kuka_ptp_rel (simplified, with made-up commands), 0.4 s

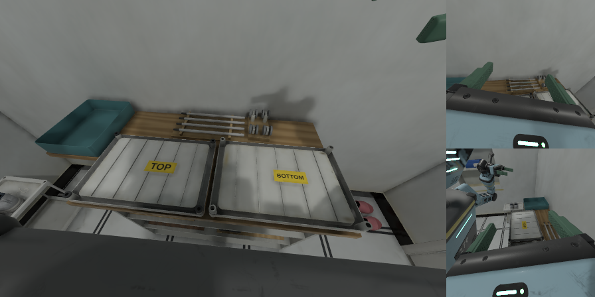R joints 89 45 -15 106 -55 80 -29, 427 -190 506, 6 97 -23, 99 -2 17, 110. L joints 53 65 38 136 -95 83 24, 381 372 507, 93 -32 -17, -32 -95 -1, 110. Torso joints 442. Base. Head 5 50. Camera 170 5 530, 64 5 -76, 8 -100 0

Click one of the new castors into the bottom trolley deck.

R: PTP_REL {A1 0.07, A2 -0.03, A3 -0.05, A4 0.08, A5 -0.05, A6 -0.05, A7 0.10}
L: PTP_REL {A1 -0.05, A2 -0.13, A3 0.19, A4 -0.03, A5 0.05, A6 0.13, A7 -0.12}
SET_base({forward 6.5, left 44.0, turn_left 1.63})
